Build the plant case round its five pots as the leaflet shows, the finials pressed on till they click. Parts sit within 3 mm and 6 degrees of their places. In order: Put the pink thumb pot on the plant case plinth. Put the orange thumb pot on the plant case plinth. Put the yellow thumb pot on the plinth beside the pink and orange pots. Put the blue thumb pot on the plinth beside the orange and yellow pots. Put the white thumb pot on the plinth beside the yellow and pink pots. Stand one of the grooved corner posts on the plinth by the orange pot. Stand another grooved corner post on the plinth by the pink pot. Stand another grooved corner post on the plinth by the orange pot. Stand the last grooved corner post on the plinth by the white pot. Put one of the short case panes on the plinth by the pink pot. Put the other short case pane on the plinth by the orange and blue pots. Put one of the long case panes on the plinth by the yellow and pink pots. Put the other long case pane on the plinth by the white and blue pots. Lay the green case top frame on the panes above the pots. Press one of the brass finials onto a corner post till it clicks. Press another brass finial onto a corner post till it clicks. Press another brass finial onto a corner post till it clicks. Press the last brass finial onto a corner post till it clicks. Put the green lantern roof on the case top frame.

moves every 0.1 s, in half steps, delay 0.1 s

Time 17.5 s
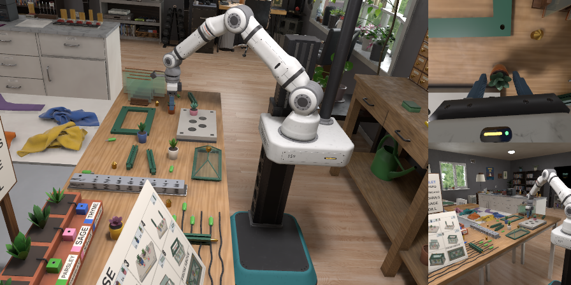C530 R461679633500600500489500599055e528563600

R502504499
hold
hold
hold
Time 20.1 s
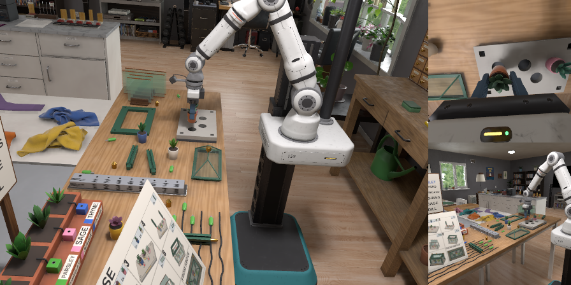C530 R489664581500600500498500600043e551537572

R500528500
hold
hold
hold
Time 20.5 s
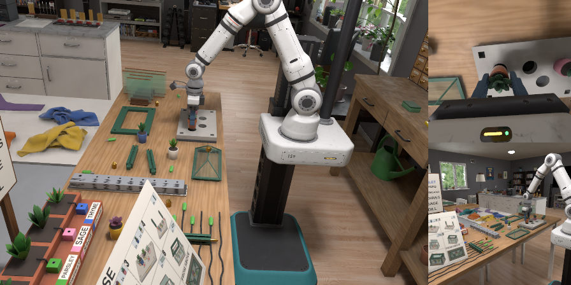C530 R489669581501600500498500600043e547539572

hold
R501500502
R504504502
R504506502
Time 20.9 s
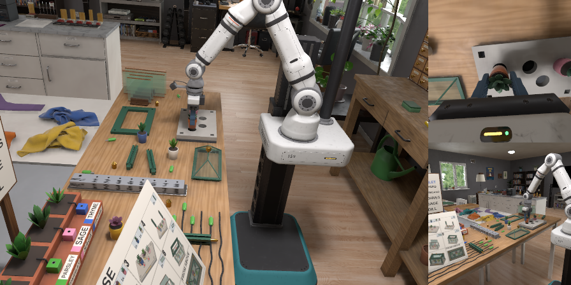C530 R489669581500600500498500600043e547539572

R501508502
R500510500
R500510500
R500510500
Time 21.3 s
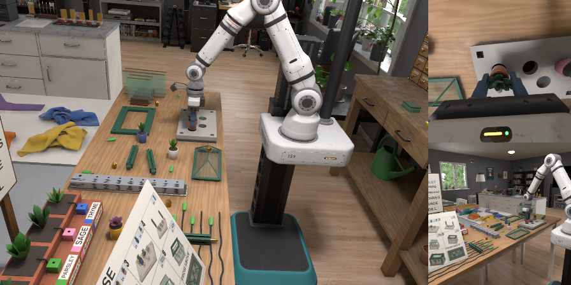C530 R490672581500600500498500600043e546540572

R500508500
R500508500
R500510500
R500510500
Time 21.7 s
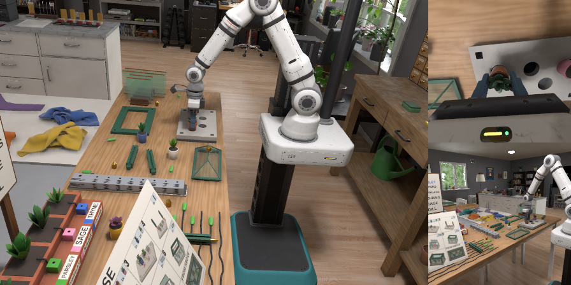C530 R490674581500600500498500600043e545540573

R500510500
R502508499
R502508499
R500510500
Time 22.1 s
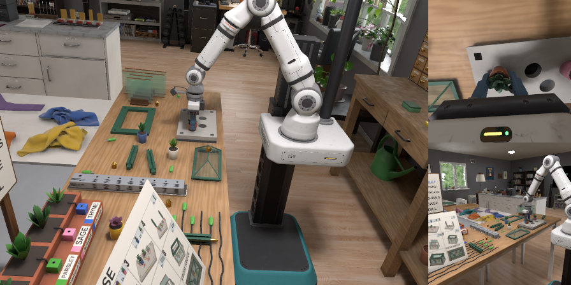C530 R490676581500600500498500600043e543541573

R500510500
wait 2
R500502500
R500500500500500500510
R500500500500500500506
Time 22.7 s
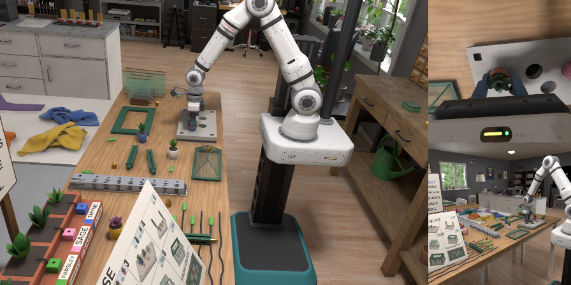C530 R490677581500600500498500600043e542542573

hold
hold
hold
hold
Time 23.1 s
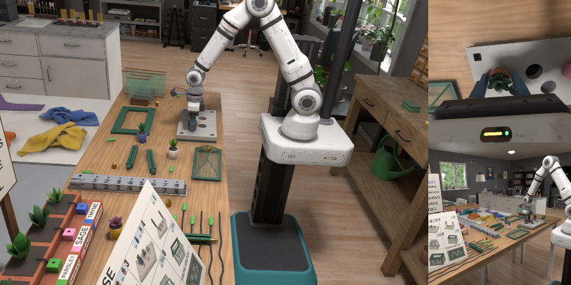C530 R490677581500600500498500600049e542542573

R500496500
R500476500
R500448500
R502422499
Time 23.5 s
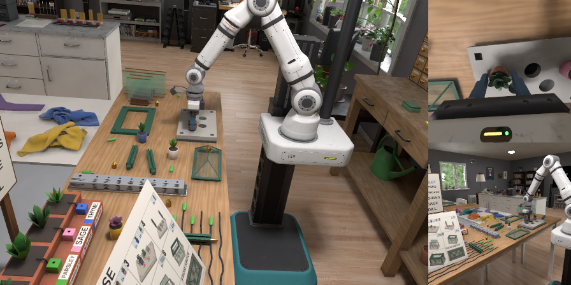C530 R489673581500600500498500600049e544541573

R502406499500502500505
R500406500500506497500
R500416500499512496500
R500434497499514496500
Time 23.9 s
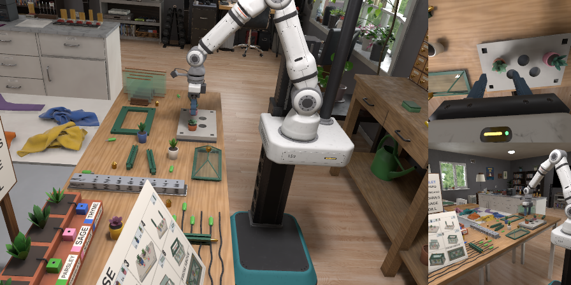C530 R490655581501600500501500600054e556534571

R498450491499516496500
R492464466500522493500
R483472438498530491500
R476484405498536491500
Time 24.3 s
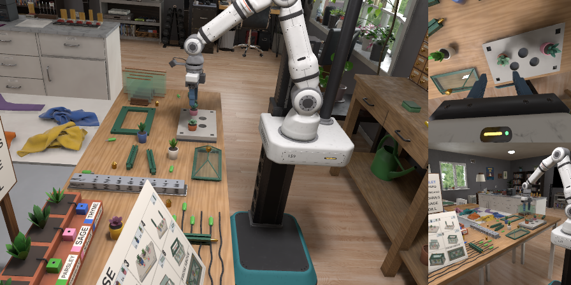C530 R489644576505600499516500599054e561532569

R470496385497538490500
R466500373494540489500
R466502370493542490500
R466500370494542492500
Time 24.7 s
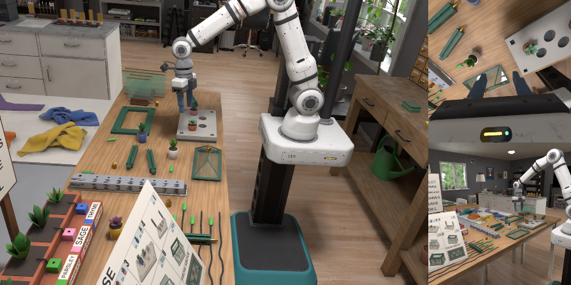C530 R483643555511599496540500592054e555534562

R466500370494540492500
R463500369491540492500
R463500369490542493500
R463500369490542493500
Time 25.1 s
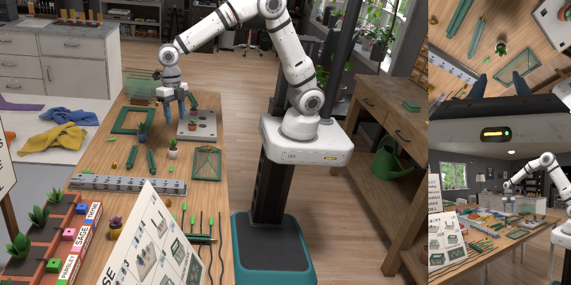C530 R476643528515598488565499576054e546540553

R462500368490542493500
R462500368489542496500
R462500368489542496500
R461502369488542497500
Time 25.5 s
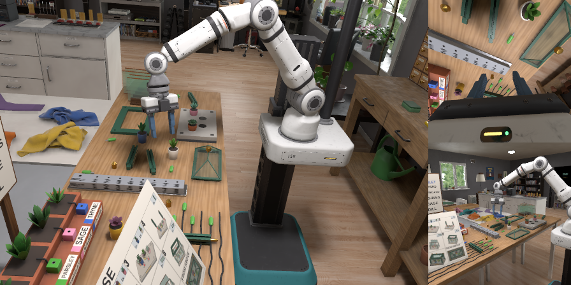C530 R468643497514596476587499549054e539547542

R459506370488542497500
R459510370489542498500
R461512369487542500500
R459514370486542501500
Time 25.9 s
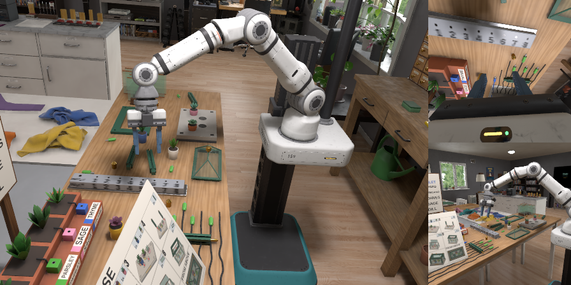C530 R460644469508594467598499521054e533556531

R459518373486542501500
R459520373488542501500
R458524376488542501500
R461528389488536504500
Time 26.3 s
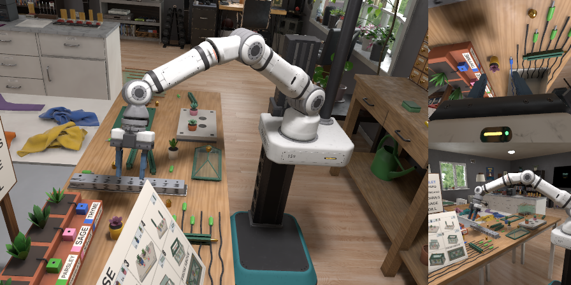C530 R452648442497591459600499490054e529569519

R468534411491530504500
R479542446492520503500
R488546474
R494530495
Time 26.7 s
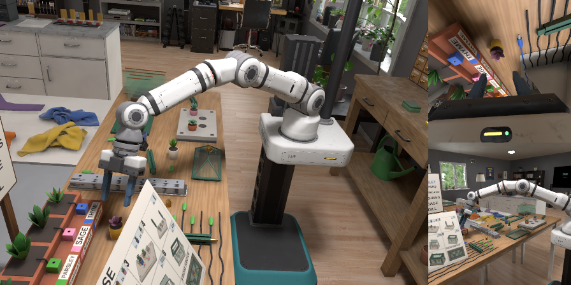C530 R447655426488589456596499473054e526584509

R497510500
hold
hold
R497518502
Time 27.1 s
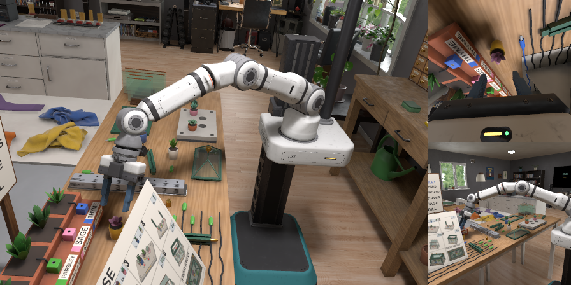C530 R446659426487588455596500472054e525586508

R498540504
R498562504
R500572503
R500570503
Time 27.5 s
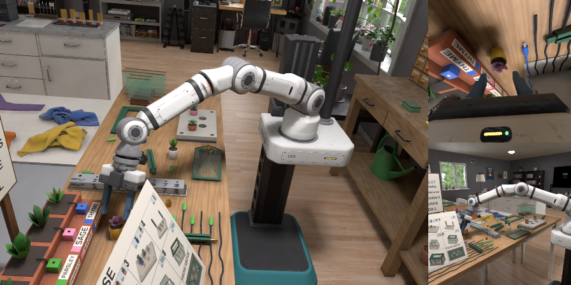C530 R446668426487588455596500472054e524589507

R501560502
R500536500
R500516500501502502474
hold
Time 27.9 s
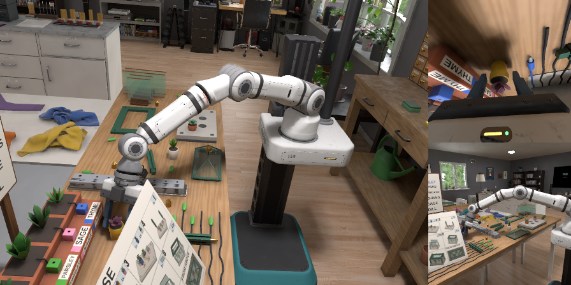C530 R446679426487588455596500472054e522594506

R500500500500500500500
hold
R500500500
hold
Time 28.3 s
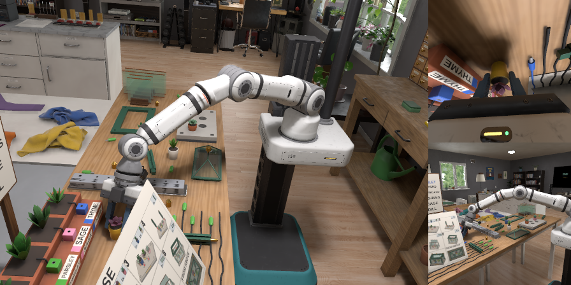C530 R446679426487588455596500472039e522595506

R501496502
R500476500
R500450503
R499430521500494500500
R497428545500486500500
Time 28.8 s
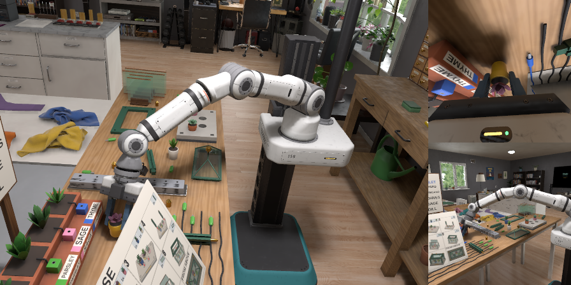C530 R446676426487588455596500472039e523592507

R492442579500478500500
R491458607500470500500
R492466622500466500500
R493468626502464499500
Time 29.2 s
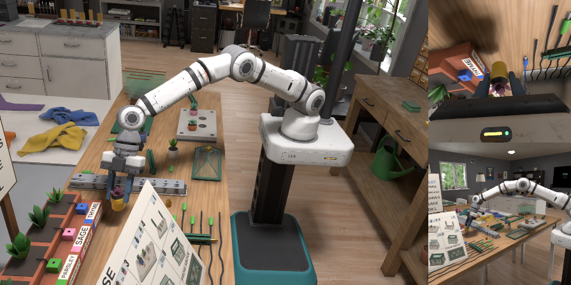C530 R444662442493588453599501486039e523580516

R496472626502462499500
R499474627502462499500
R507478628502464499500
R514482630502464499500
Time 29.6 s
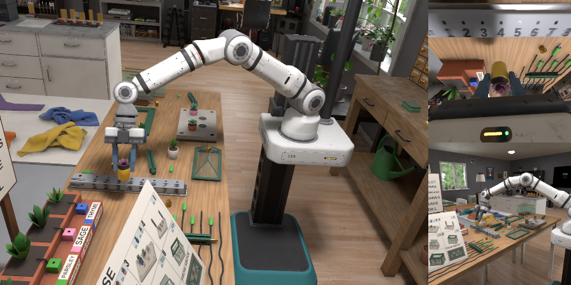C530 R443656468506588453599501513039e520572530

R519488631502462499500
R522494631502462499500
R528496629502462499500
R533498629502464499500
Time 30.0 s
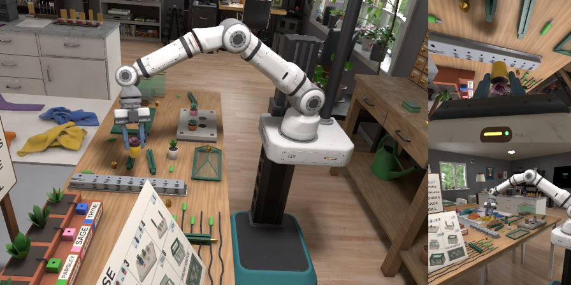C530 R447653495518588456592501539039e520566543

R534500630502464499500
R532502631502464499500
R532500631502462499500
R534500630502462499500
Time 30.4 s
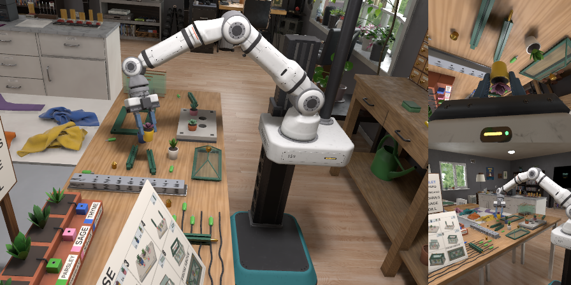C530 R454652522528588462579501561039e521562555

R534500630502464499500
R534502630502464499500
R532502631502462499500
R533502633502462499500
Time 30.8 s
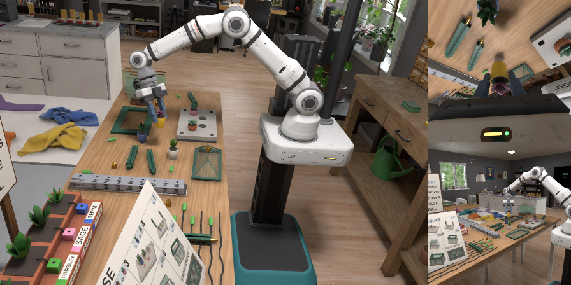C530 R461652550537588471560501580039e522560566

R532500631502464499500
R532500631502464499500
R534502630502462499500
R539506624503462500500
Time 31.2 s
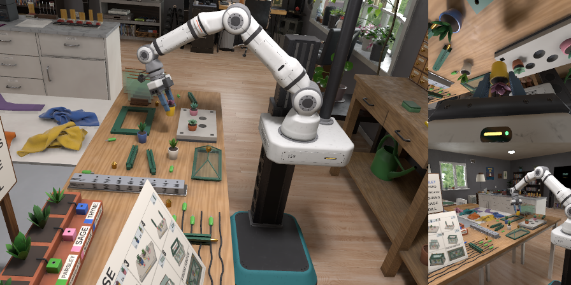C530 R468652577544588481537501593039e524559576

R555516599503464500500
R571530567502464499500
R579546535502468499500
R575556516503474500500
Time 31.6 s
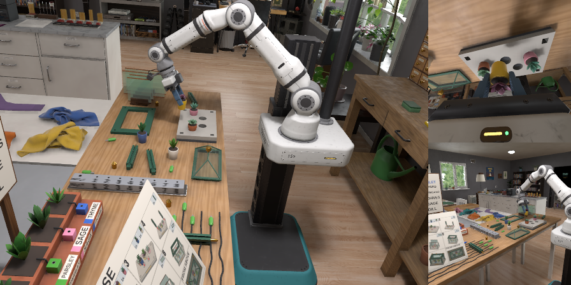C530 R479656598547588493512501599039e528556582

R551558504503482500500
R523550500
R504530499
R500510500
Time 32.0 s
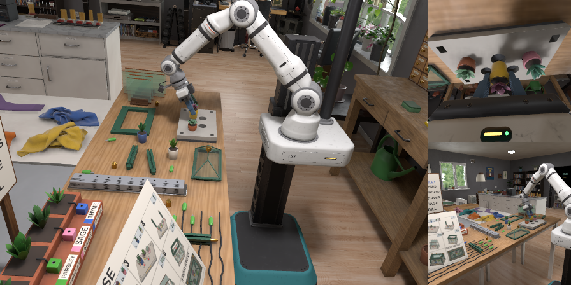C530 R490667600547588501499500600039e530554582

hold
hold
hold
R500500500
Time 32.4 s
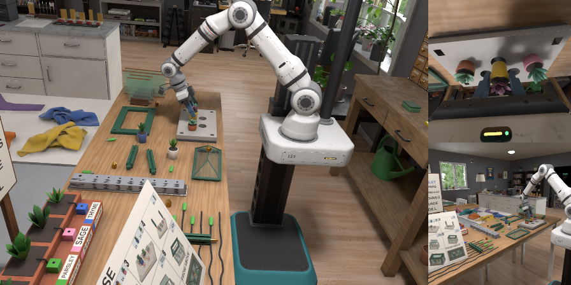C530 R490669600547588501499500600039e529555582

R499504498
R499508498
R499510498
R500510500
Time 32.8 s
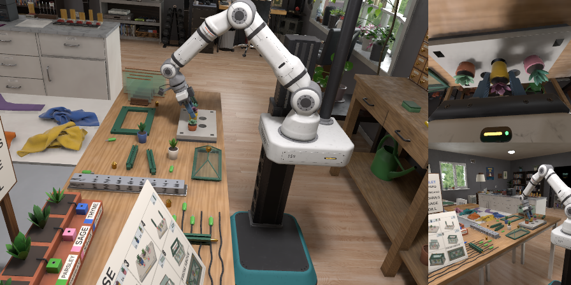C530 R490670600548588501499500600039e528555583

R500510500
R500510500
R500510500
R500510500
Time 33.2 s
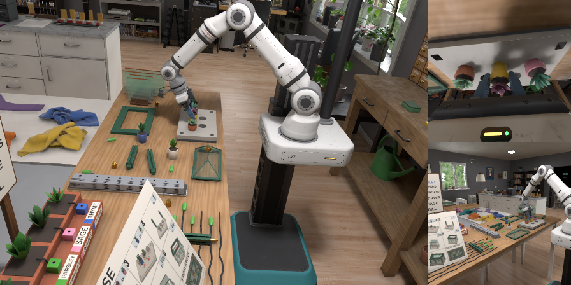C530 R490672600547588501499500600039e527557583

R500510500
R500510500
R500510500
R500510500
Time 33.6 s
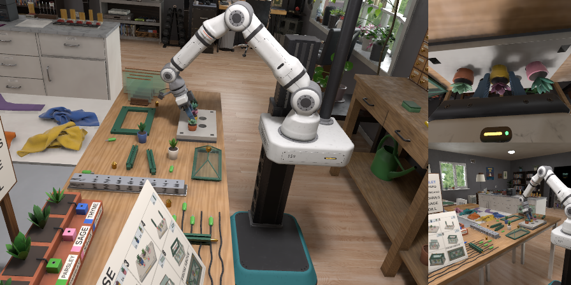C530 R490675600548588500499500600039e526558583

R500510500
hold
hold
R500502500
R500502500500500500511
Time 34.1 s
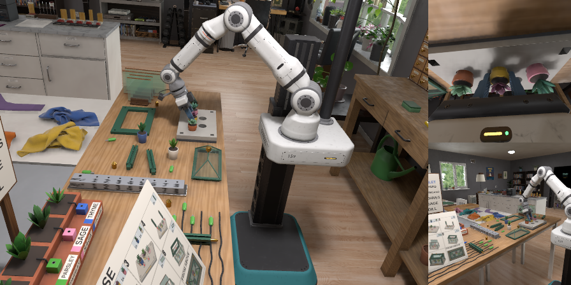C530 R490676600548588500499500600039e526559583

hold
hold
hold
R502494499
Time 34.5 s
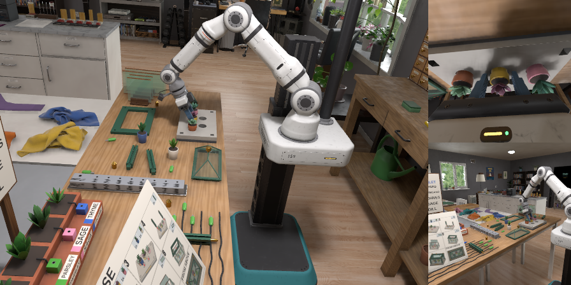C530 R490676600548588500499500600050e526559583

R502476499
R500454500
R498430501
R494416499498500501505
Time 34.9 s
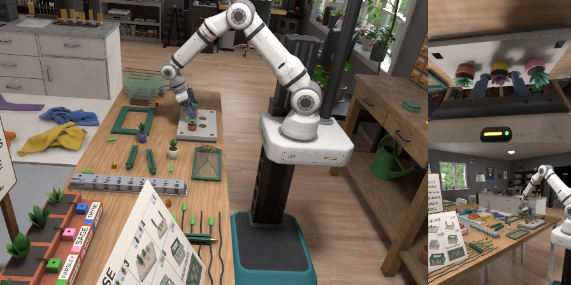C530 R490669600548588500499500600050e528556583

R474418499499498506500
R448434497500498510500
R418456487501496517500
R397474473500496523500
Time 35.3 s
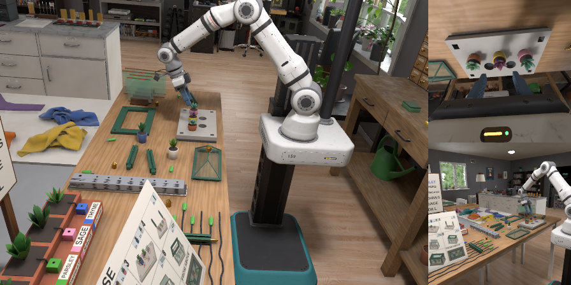C530 R484655600544590501498501600055e533550581

R396488446499496526500
R405496421498496527500
R414502407498494527500
R419502403498496527500
